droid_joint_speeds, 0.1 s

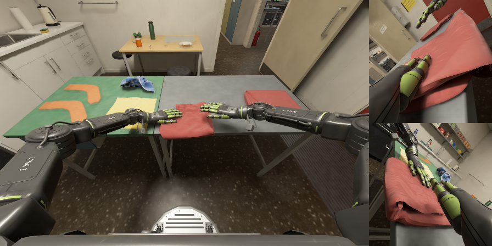R joints 86 49 -114 80 -7 30 83, 560 -165 831, 18 39 -90, 38 82 43, 29, tips 56 104 75, 27 143 97, 4 153 102, -18 145 98, -40 123 85. L joints 70 34 -100 62 -19 31 88, 592 96 759, 16 -38 -91, -37 83 -41, 30, tips 56 -104 74, 27 -143 97, 5 -154 102, -18 -145 97, -40 -123 85. Torso joints 360. Base. Head 0 48. Camera 102 -1 1327, 67 0 -74, 0 -100 0

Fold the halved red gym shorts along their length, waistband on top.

[0.00, 0.00, 0.00, -0.01, 0.00, 0.00, 0.00, 0.70, 0.000, 0.000, 0.000, 0.000, 0.000, 0.000, 0.000, 0.000, 0.000, 0.000, 0.000, 0.000, 0.000, 0.000, 0.000, -0.07, -0.03, 0.04, -0.07, 0.01, 0.02, -0.07, 0.69, 0.000, 0.000, 0.000, 0.000, 0.000, 0.000, 0.000, 0.000, 0.000, 0.000, 0.000, 0.000, 0.000, 0.000, 0.000, 0.000, 0.000, 0.000, 0.00, 0.00, 0.00]
